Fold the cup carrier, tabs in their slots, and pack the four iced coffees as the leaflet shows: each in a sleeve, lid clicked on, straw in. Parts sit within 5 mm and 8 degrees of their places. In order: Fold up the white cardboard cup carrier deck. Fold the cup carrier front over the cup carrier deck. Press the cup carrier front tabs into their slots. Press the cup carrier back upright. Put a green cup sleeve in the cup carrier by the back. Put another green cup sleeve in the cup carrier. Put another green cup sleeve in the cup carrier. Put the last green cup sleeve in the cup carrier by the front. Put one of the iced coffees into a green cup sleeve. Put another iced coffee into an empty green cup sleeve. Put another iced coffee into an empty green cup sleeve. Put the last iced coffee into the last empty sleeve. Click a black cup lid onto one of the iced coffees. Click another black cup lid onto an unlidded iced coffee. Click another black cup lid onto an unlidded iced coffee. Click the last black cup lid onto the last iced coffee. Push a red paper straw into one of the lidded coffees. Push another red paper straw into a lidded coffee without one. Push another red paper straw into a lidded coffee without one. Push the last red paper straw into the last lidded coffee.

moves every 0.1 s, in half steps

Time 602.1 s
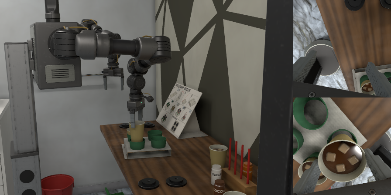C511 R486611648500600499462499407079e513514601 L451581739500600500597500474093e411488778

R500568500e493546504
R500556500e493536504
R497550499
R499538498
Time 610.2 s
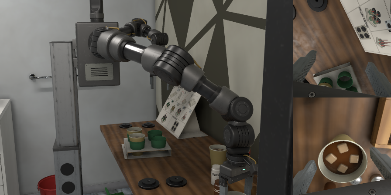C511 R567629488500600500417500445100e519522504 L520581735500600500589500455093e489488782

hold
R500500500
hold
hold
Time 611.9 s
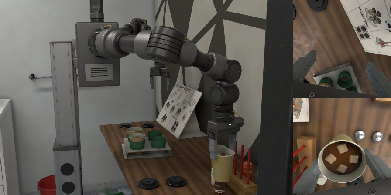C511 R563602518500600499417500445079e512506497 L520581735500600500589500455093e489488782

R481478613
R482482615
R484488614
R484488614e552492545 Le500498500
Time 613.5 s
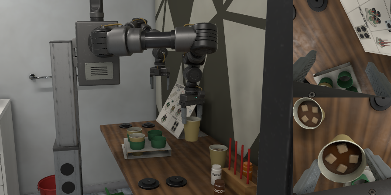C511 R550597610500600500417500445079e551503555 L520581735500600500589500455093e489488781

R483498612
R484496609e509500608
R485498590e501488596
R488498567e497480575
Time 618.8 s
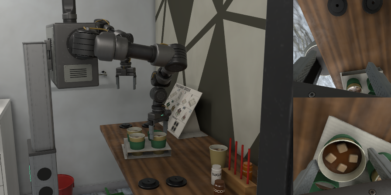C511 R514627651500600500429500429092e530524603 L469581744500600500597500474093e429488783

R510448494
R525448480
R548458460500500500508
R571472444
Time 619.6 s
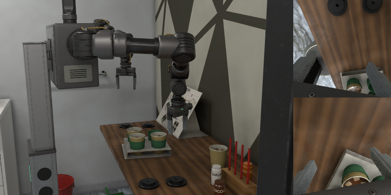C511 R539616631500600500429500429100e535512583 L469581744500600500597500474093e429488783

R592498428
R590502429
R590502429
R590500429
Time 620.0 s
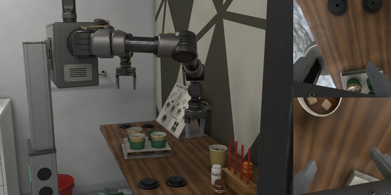C511 R555616619500600500430500429100e535510572 L469581744500600500597500474093e429488783

R590498429
R587498431
R578500437
R564500448e500516496
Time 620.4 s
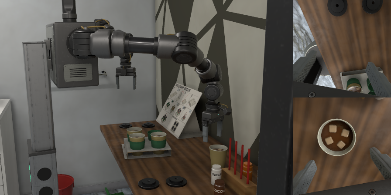C511 R574616603500600500429500429100e535511569 L469581744500600500597500474093e429488783

R542500469
hold
R503498498
hold
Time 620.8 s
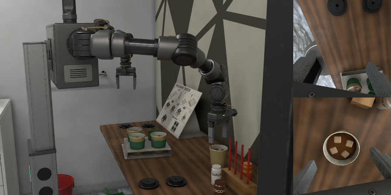C511 R578616600500600500430500429100e535513569 L469581744500600500597500474093e429488783

hold
R502518499
R503538498
R503548498
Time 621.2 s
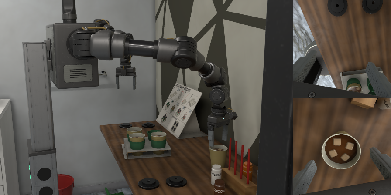C511 R578620600500600500429500429100e535516570 L469581744500600500597500474093e429488783

R504544500
R500540500
R500534500
R500520500
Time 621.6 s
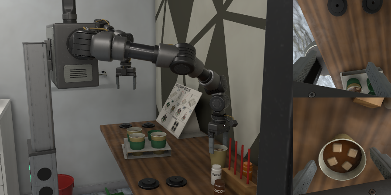C511 R578628600500600500429500429100e534522573 L469581744500600500597500474093e429488783

hold
R500500500
R500500500500500500470
hold
hold
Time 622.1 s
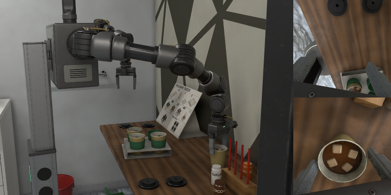C511 R578629600500600500429500429084e534523574 L469581744500600500597500474093e429488783

hold
hold
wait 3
R498470501
R496440505
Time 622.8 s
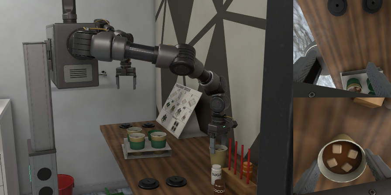C511 R578627600500600500430500429078e534522573 L469581744500600500597500474093e429488783

R484412520
R467404535
R451408554
R439422569
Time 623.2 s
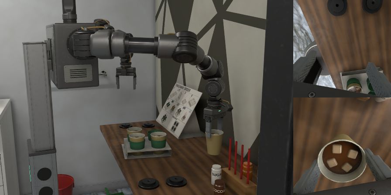C511 R573609606501600500429500429078e535509568 L469581743500600500597500474093e429488783

R430440580
R427452583
R424462586
R422470587
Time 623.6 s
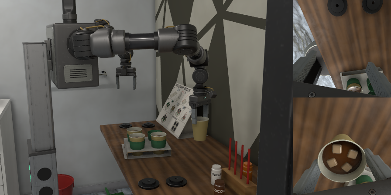C511 R559599622500600500429500429078e535503573 L469581744500600500597500474093e429488783

R420474591
R422478589e497486566
R422482589
R423486588
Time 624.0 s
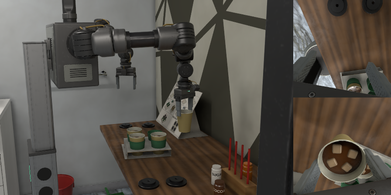C511 R543595641500600500429500429078e535501586 L469581744500600500597500474093e429488783

R420492591e483484589
R421492588e478482592
R419492589e473490592
R421494588e469502590
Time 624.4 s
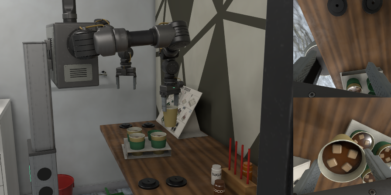C511 R527594659500600500429500429078e531499604 L469581744500600500597500474093e429488783

R422500587e463506592
R426504585
R441514568
R459520547
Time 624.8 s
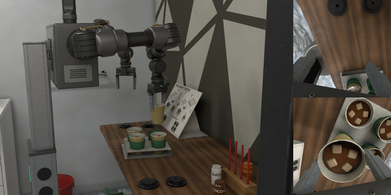C511 R512595676500600500429500429078e523501621 L469581744500600500597500474093e429488783

R482516521
hold
R501500497
hold
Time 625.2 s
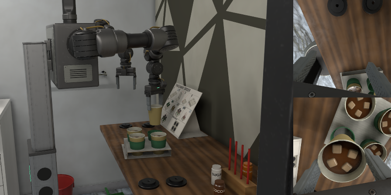C511 R510597678500600500429500429078e522503624 L469581744500600500597500474093e429488783

hold
R497522499
R497550499
R497574499
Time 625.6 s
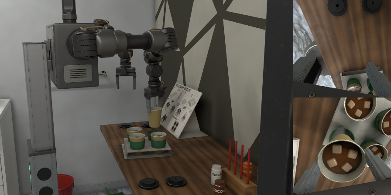C511 R510602678500600500430500429078e522507625 L469581744500600500597500474093e429488783

R500582500
R499580498
R497570499
R497558499
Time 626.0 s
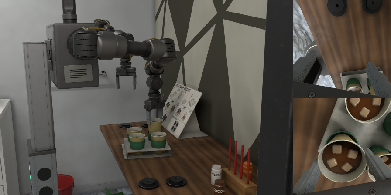C511 R510618678500600500429500429078e520519626 L469581744500600500597500474093e429488783

R499550498e489532509
R502540499e490524506
R500528500e493518504
R500514500e497510502
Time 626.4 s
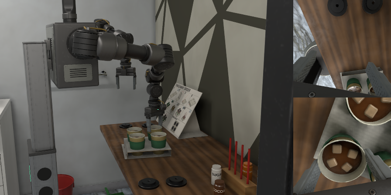C511 R510627678500600500429500429078e518525628 L469581744500600500597500474093e429488783

hold
hold
R497498499
hold
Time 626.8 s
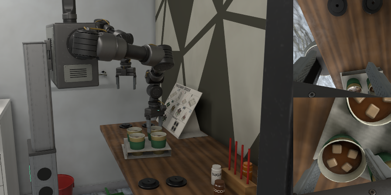C511 R510628678500600500429500429078e517525628 L469581744500600500597500474093e429488783

R500500500500500500514
R500500500500500500513
hold
hold
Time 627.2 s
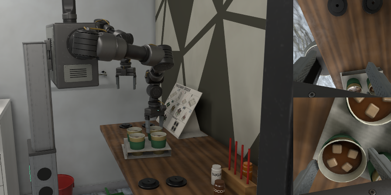C511 R509628678500600500429500429092e517525628 L469581744500600500597500474093e429488783

R499488498 L497502514500500500481
R499468498 L494504539500498500500
R502452492 L492516566500494500500
R504448481 L489532587500490500500
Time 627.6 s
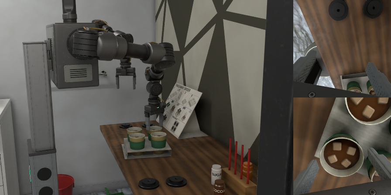C511 R509623678500600500430500429091e519522627 L468582750499600500597500475093e424490785

R509444461 L488554593500488500500
R512436440 L488574583502486499500e465542515
R516432424 L491590565502486499500e482546509
R518430413e541440418 L495600548502486499500e493560507
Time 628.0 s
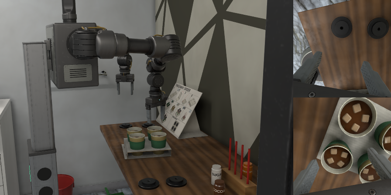C511 R511612670501600500429501429091e526512615 L466594766499600499599500483074e417499788

R520436407e536442414 L496606535502486499500e502572503
R519440406 L495610527502486499500e511568498
R518448401 L496614519502486499500e517562494
R519452398 L499614513502488499500
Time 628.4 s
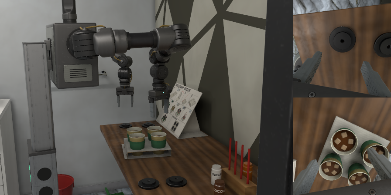C511 R515598648501600501429501429091e533501597 L465618774499600499600501494074e419512788

R521456397 L500600504502490499500
R521460395 L500582500501492497500
R520464393 L502552499
R521466390e494468386
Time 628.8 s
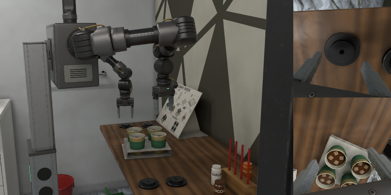C511 R520589628500600501429501429091e535495575 L465635775500600500600500500074e422522786

R520470393e487468385
R521474395
R522476392
R523478394 L502500499
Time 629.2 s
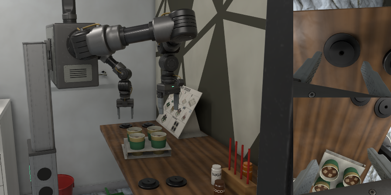C511 R524584606500600501430501429091e531490551 L465636775500600500600500500074e423523786

R518482404
R513486423
R508492452
R505496478
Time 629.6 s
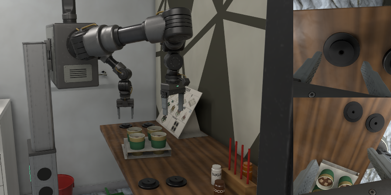C511 R527581590500600501430500429091e524490533 L465636774500600500600500500074e423523786

hold
hold
hold
L497522499
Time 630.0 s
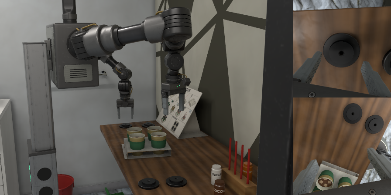C511 R527581589500600500429500429091e524490533 L465636775500600500600500500074e423523786

L497544499501500502500
L497556499
L500548500
L500530500
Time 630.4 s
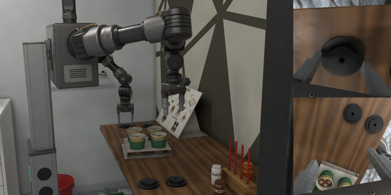C511 R527581589500600500429500429091e524490533 L465646775499600500600501500074e426529783

hold
hold
L497498499502500499470
hold
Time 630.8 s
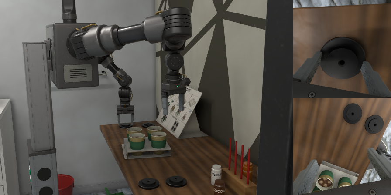C511 R527581589500600500429500429091e524490533 L465647775500600500600500500073e426530783

hold
hold
hold
hold
L501474497e499478506
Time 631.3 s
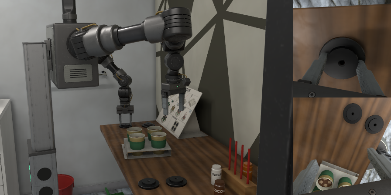C511 R527581589500600500429500429091e524490533 L465647775500600501600500500055e426530783

L501444494
L506416480
L507406458
L511410434
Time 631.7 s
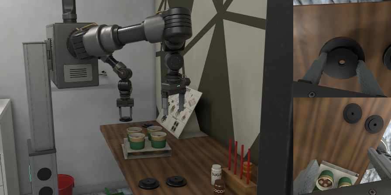C511 R527581589500600500429500429091e524490533 L465632770500600501600500500055e423521786

L514424418498500501500e524462497
L519438403e546468487
L521450397e557478481
L521460390
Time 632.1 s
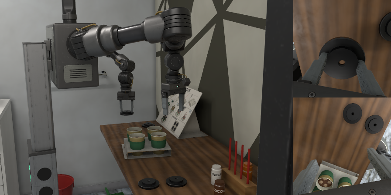C511 R527581589500600500429500429091e524490533 L469619752500600500600500500055e430514784

L519466391
L520472388
L520476388
L521482387e594494439
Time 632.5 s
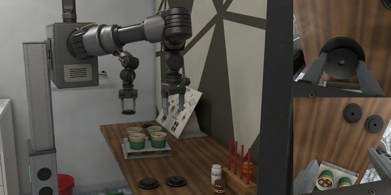C511 R527581589500600500429500429091e524490533 L473613730500600500600500500055e446514776

L520486386
L520486386
L519488384
L520490386
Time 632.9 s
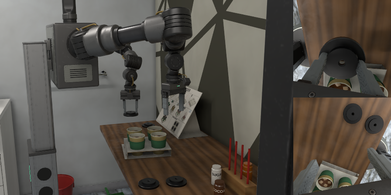C511 R527581589500600500429500429091e524490533 L477610707500600500600500500055e465514760

L520494386
L520496386497500499500e568500394
L519496391e562478392
L515496408e548480404
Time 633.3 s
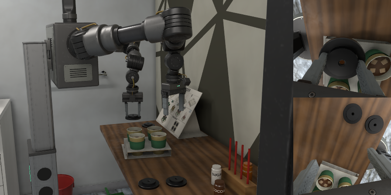C511 R527581589500600500429500429091e524490533 L480609687500600500600500500055e479513739

L511498431e531492426
L505500464
L503500489
hold
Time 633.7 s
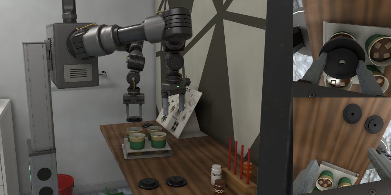C511 R527581589500600500429500429091e524490533 L482609675500600499600500500055e483512729

hold
hold
L497520499
L497538499503500501500
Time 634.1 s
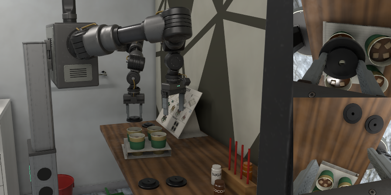C511 R527581589500600500429500429091e524490533 L482610675500600499600500500055e483513729

L497548502
L499542503
L499534503
L498528501
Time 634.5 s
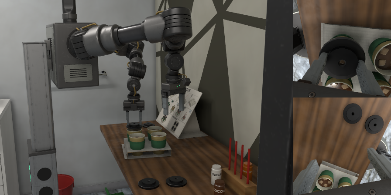C511 R527581589500600500429500429091e524490533 L482619675499600500600501500055e483521728

L498522501
L498518501
L500512500
L500512500
